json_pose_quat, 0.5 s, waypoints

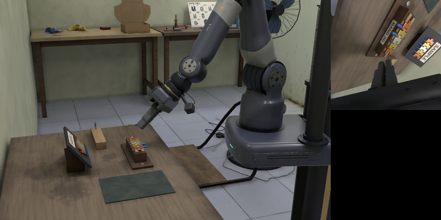R 463 134 78, 68 8 -72, 33 85 41, 4. Camera 454 1231 490, -5 -95 -32, -100 6 0
{"arm": {"position": [0.463, 0.134, 0.078], "rotation": [0.346, 0.238, 0.897, 0.136], "gripper": 0.004}}

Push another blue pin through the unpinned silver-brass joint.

{"arm": {"position": [0.419, 0.165, 0.047], "rotation": [0.364, -0.105, 0.924, 0.049], "gripper": 0.002}}
